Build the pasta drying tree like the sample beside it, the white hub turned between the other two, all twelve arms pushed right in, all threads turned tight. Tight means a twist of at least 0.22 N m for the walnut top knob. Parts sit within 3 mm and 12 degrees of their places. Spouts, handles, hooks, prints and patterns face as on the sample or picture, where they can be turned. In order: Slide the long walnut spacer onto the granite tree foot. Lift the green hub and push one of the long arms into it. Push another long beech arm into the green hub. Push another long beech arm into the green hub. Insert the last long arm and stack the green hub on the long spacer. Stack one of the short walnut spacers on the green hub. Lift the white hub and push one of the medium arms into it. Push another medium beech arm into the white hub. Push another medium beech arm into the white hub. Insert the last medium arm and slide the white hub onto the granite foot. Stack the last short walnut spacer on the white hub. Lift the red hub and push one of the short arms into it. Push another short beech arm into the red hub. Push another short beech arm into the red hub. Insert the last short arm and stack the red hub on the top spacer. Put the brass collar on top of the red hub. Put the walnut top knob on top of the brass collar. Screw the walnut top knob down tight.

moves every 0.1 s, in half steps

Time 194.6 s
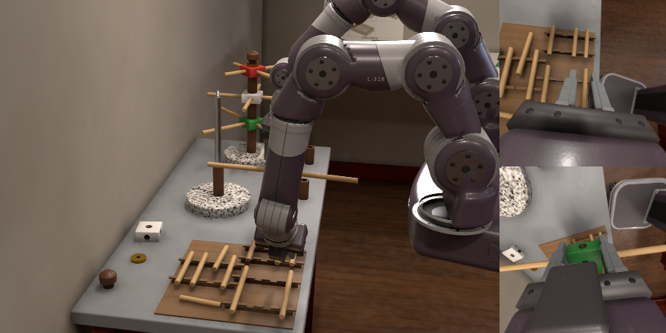C523 R522656598500600500594500465057e571551586 L522679537512571569598505479023e531571495

R502498501500536500500 L514564473498490492500
R502496501500512500500 L507540488498496496500
L505518496498498499500
R503498499
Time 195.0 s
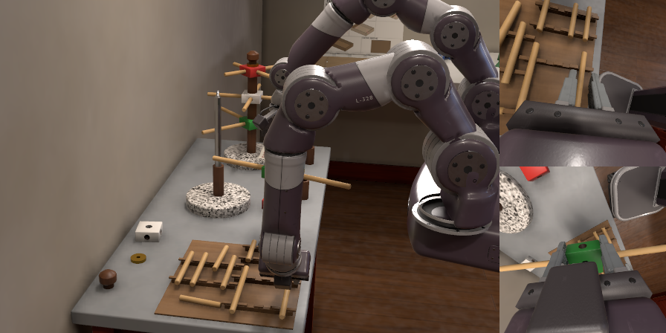C523 R522655598500600500587500450057e571550586 L524689533512571569599499483023e527580492

hold
hold
L502506501
L502516501
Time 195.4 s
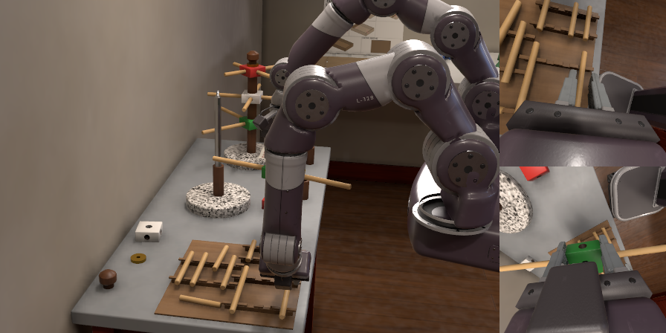C523 R522655597500600500587500450057e571551586 L524690533512571569599500483023e527580492

L502526501
L500532500
L502526501
L502516501499498502500
